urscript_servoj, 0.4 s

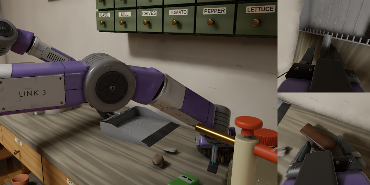R joints 16 75 -15 40 60 34 -101, 752 -293 32, 70 32 -64, 52 -84 15, 94. L joints 15 65 18 63 -47 25 -60, 711 191 41, 53 -13 -83, -84 -22 -50, 58. Torso joints 258. Camera 37 -693 403, 66 71 -24, 73 -69 0
servoj([0.2785, 1.3143, -0.2700, 0.6978, 1.0488, 0.5960, -1.7614]) # right
rq_move(0) # right
servoj([0.2656, 1.1372, 0.3062, 1.0929, -0.8189, 0.4398, -1.0442]) # left
rq_move(98) # left
set_torso([0.258])

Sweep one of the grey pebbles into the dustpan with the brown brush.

servoj([0.2770, 1.2859, -0.2540, 0.7576, 1.0567, 0.5849, -1.7827]) # right
rq_move(27) # right
rq_move(206) # left
